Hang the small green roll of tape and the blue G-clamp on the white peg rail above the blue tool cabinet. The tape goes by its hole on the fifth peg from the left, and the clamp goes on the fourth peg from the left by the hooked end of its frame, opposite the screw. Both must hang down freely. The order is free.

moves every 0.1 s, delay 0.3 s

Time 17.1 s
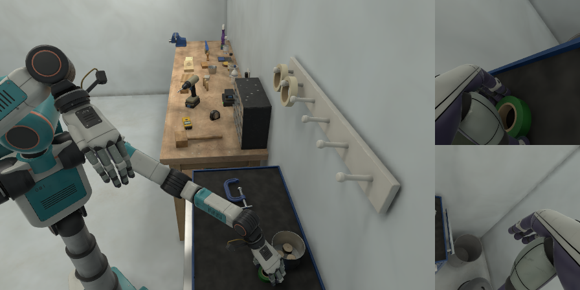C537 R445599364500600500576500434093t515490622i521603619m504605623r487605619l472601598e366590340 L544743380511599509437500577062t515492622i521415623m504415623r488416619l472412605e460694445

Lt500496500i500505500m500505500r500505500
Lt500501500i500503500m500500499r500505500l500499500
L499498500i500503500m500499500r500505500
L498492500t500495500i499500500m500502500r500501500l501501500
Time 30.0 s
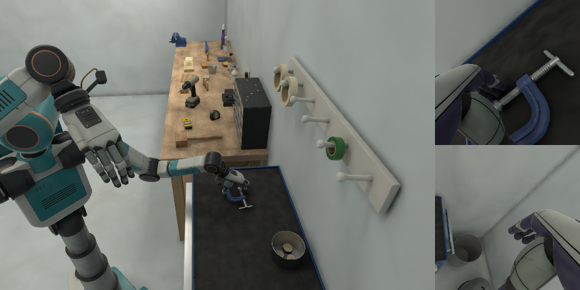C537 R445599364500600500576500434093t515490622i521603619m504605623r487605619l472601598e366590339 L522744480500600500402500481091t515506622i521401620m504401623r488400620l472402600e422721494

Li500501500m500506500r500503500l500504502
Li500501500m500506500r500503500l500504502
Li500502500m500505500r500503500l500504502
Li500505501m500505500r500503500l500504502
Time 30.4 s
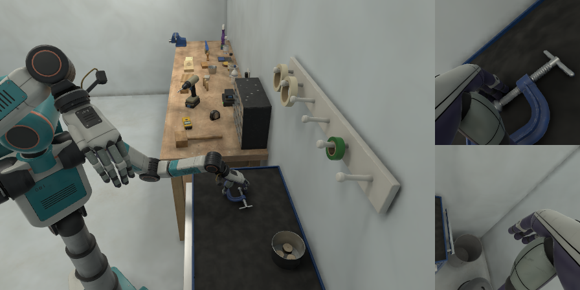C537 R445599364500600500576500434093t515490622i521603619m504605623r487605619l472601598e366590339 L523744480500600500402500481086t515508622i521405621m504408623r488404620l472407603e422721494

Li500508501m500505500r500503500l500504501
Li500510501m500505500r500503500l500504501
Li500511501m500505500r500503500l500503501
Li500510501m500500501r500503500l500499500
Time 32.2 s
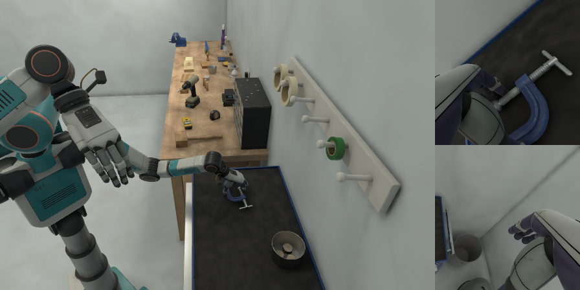C537 R445599364500600500576500434093t515490622i521603619m504605623r487605619l472601598e366590339 L522744480499600500402500481071t515503623i520419623m504416623r488423620l472420607e422721495

L502473499t501473499i500520498
L501464497501501498500e511491506
L501458494503503495500e510490508
L501457491506506492500e509491508
L501460490508508491500
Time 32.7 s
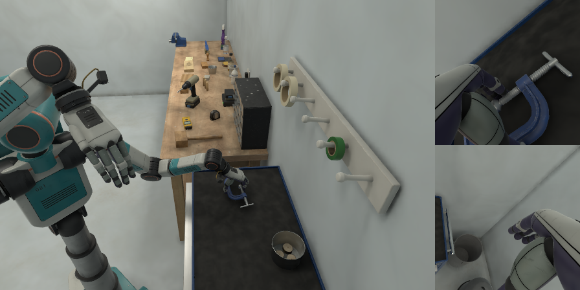C537 R446599364500600500576500434093t515490622i521603619m504605623r487605619l472601598e366590339 L523736480500600500402500481071t515503623i520418623m504416623r488423620l472420607e425718496

L501464490509509490500
L501467489510510489500
L502467489511510489500
L502468488510510489500t499473499
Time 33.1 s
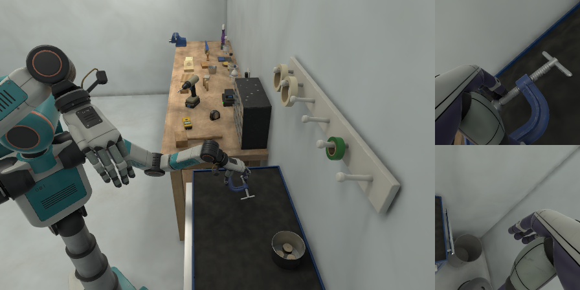C537 R446599364500600500576500434093t515490622i521603619m504605623r487605619l472601598e366590339 L524717476515598511401516493071t516503623i520418623m504416623r488423620l472420607e428715499

L502469487510510489500
L502469487511510490500
L503469487511510490500
L503470487511510490500
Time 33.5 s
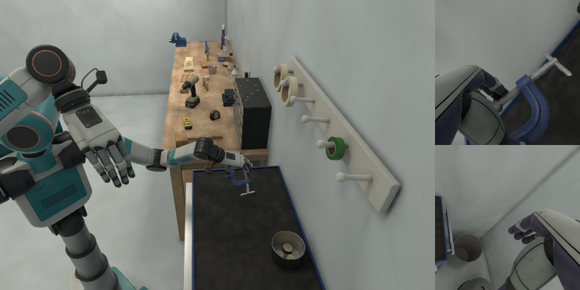C537 R446599364500600500576500434093t515490622i521603619m504605623r487605619l472601598e366590340 L526705471532592522405530510071t516503624i520418623m504416623r488423620l472420607e430711503

L503470486511510491500
L503470485511510491500
L504470485512510491500e511481511
L504472485512510491500
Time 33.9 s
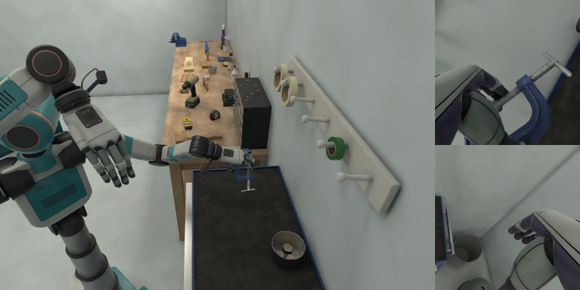C537 R446599364500600500576500434093t515490622i521603619m504605623r487605619l472601598e366590340 L529690465551580532415541533071t516503624i520418623m504416623r488423620l472420607e434705507

L504472486512510491500
L504472485512511492500
L505471485512511492500t498473499i501519498m499508499
L506472485512510492500
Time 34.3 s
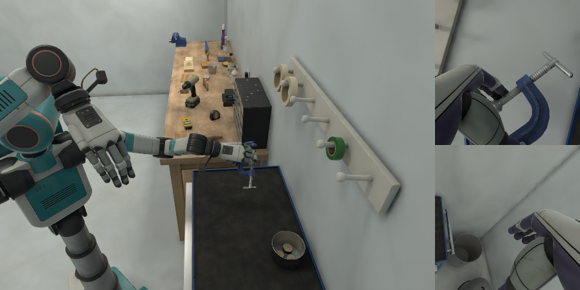C537 R446599364500600500576500434093t515490622i521603619m504605623r487605619l472601598e366590339 L531679459564567537426543551071t516503624i520418623m504417623r488423620l472420607e439697511

L506472485512510492500
L505473484512510492500
L506472484513510492500
L506472485513510492500
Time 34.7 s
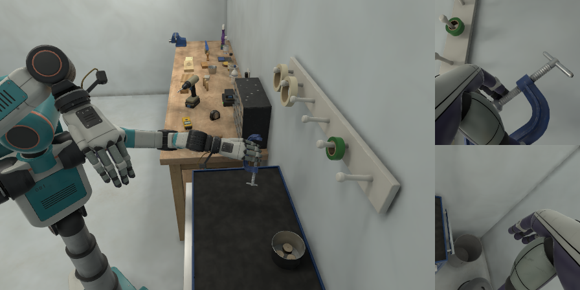C537 R446599364500600500576500434093t515490622i521603619m504605623r487605619l472601598e366590339 L535665452579549537442539572071t516503624i522419623m504416623r488423620l472420607e444687514

L507473485513510492500
L507474484513510493500e509463506
L508473484513510493500e508457506
L508473484513510493500
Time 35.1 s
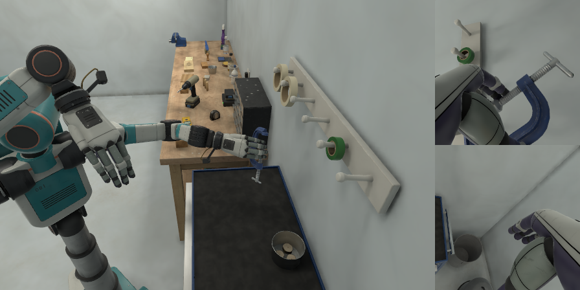C537 R446599364500600500576500434093t515490622i521603619m504605623r487605619l472601598e366590339 L539653445589532532458529586071t516503624i522419623m504416623r488423620l472420607e449674516

L509473485513510493500e508475496
L510473486513510493500
L511474485513510493500
L513472484513509493500
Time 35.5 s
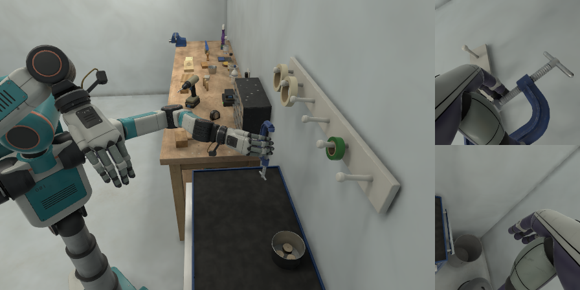C537 R445599364500600500576500434093t515490622i521603619m504605623r487605619l472601598e366590340 L543641437596517524474513596071t516503624i522419623m505416623r488423620l472420607e453658517

L514470483512508494500t497474499
L514471485508506495500
L513475488504504497500
L512481493502502499500
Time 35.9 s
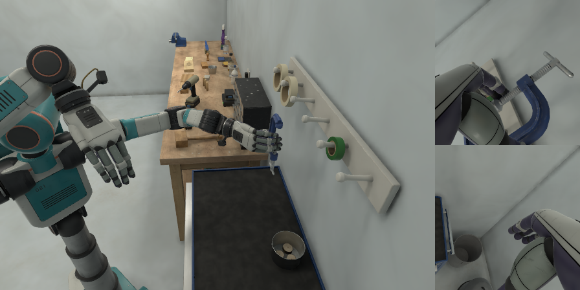C537 R446599364500600500576500434093t515490622i521603619m504605623r487605619l472601598e366590340 L550629430599504512488495599071t516503624i522419623m505416623r488423620l472420607e460661507

L510486496
L505493498
L500497500
hold
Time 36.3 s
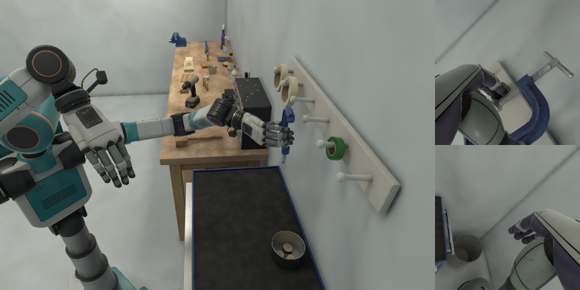C537 R446599364500600500576500434093t515490622i521603619m504605623r487605619l472601598e366590340 L556621426600501509491491599071t516503624i522419623m505416623r488423620l472420607e465661498

hold
hold
hold
hold
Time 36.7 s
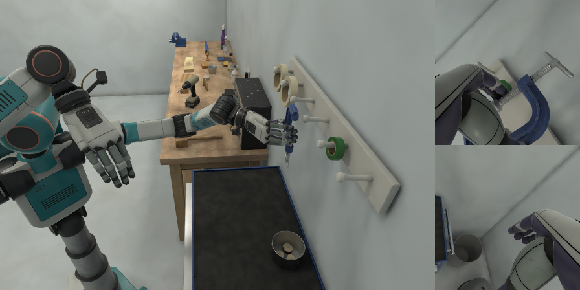C537 R446599364500600500576500434093t515490622i521603619m504605623r487605619l472601598e366590340 L556621426600501509491491599071t515503624i522419623m505416623r488423620l472420607e465661497

L498498501
hold
L498498500
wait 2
L504498501
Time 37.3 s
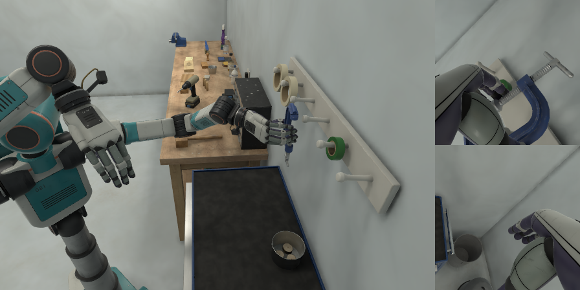C537 R446599364500600500576500434093t515490622i521603619m504605623r487605619l472601598e366590340 L556621426600501509491492599071t515503624i522419623m505416623r488423620l472420607e465661498

L509498501500499501500
L513499501
L516500501500499502500
L517500501500499502500
L518500501500499502500
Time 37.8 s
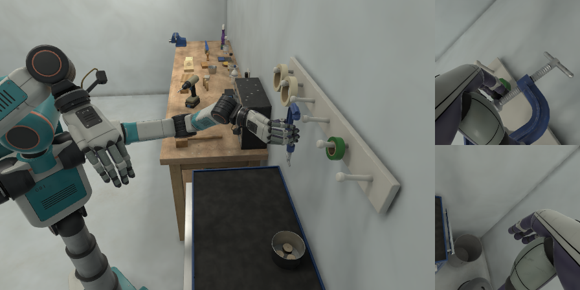C537 R446599364500600500576500434093t515490622i521603619m504605623r487605619l472601598e366590340 L560621426600502510491492599071t515503624i522419623m505416623r488423620l472420607e466661495

L517501500
L516501500
L514503499
L512503499500500500500
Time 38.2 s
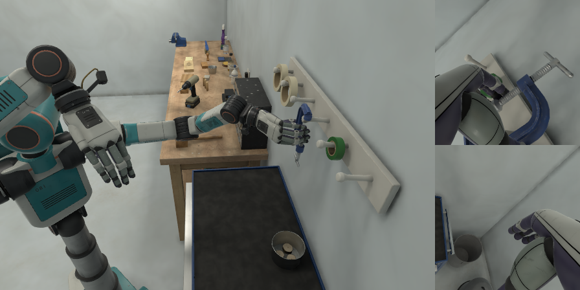C537 R446599364500600500576500434093t515490622i521603619m504605623r487605619l472601598e366590340 L568622427599505511490491599071t515503624i522419623m505416623r488423620l472420607e469660489

L509505499t498475499m499507500
L506505500
L503505499
L500504499
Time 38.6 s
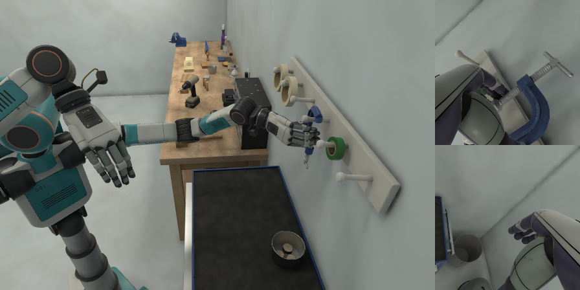C537 R446599364500600500576500434093t515490622i521603619m504605623r487605619l472601598e366590340 L574624426599505511490491599071t515503624i522419623m505416623r488423620l472420607e470660485

L499502500
hold
hold
L499499500t499481500i500514499m499506499
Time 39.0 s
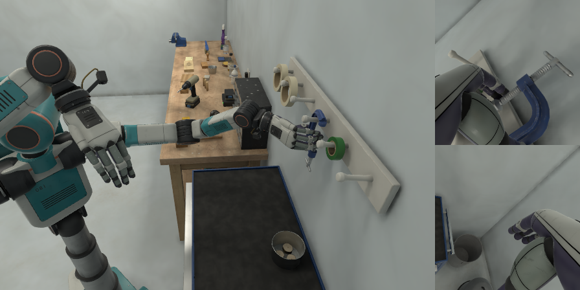C537 R446599364500600500576500434093t515490622i521603619m504605623r487605619l472601598e366590340 L576627426599505511490491599071t515503624i522419623m505416623r488423620l472420607e470661485

Lt500494501i500505500m500502500
Lt501500500i500499500m500499500
Lt500499500r500499500l500499500
Lt499499500i500499500m500499500r500498500l500498500
Lm500499500
Li500498500m500497500r500496500l500496499
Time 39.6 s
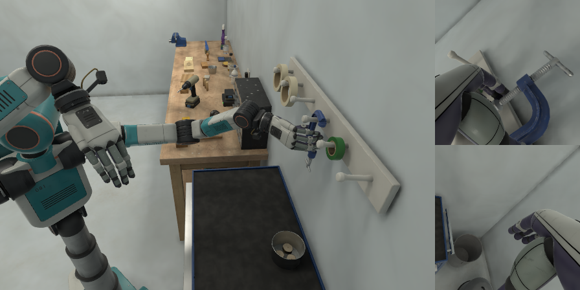C537 R446599364500600500576500434093t515490622i521603619m504605623r487605619l472601598e366590340 L575626426599505511489491599075t516504623i522416623m505414623r488422620l472419607e470661485

Lt499500500i500492500m499491500r500492500l500492498
Lt498503499i500484497m499484499r500486500l500489496
Lt499504499i500485497m499484500r500486500l501491497
Lt500504499i499488497r500486499l501492496
Lm500495500r500488499l500492496
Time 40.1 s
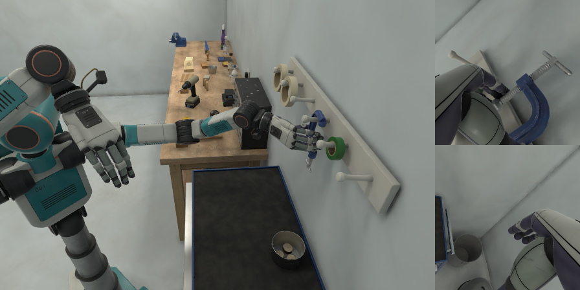C537 R445599364500600500576500434093t515490622i521603619m504605623r487605619l472601598e366590340 L575626426599505511490491599088t515506623i522405622m504402623r487411620l472410604e470661485

L498500500t500502500r500491500l499492496
L493499501t500501500l499494497
L487498502r500497500
L480498502
